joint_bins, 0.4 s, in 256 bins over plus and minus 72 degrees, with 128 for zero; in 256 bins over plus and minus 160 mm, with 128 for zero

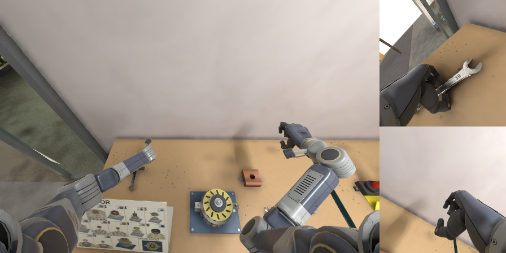R joints 5 14 41 105 35 -72 -46, 494 -391 306, 40 1 -91, 91 -1 40, 17, tips 17 24 107, 17 69 108, 6 43 74, -10 40 66, -21 39 60. L joints 28 40 -90 41 15 -74 129, 486 315 1, 1 2 -100, -5 -100 -2, 20, tips 17 -22 108, 17 -69 108, 6 -44 66, -10 -42 58, -22 -41 53. Torso joints 831. Base. Head 0 50. Camera 111 0 837, 64 0 -77, 0 -100 0

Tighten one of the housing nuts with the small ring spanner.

128 128 128 128 128 128 128 45 128 128 128 128 128 128 128 128 128 128 128 128 128 128 128 147 131 121 159 122 112 124 56 128 128 128 128 128 128 128 128 132 128 129 132 128 128 132 128 128 128 128 128 128
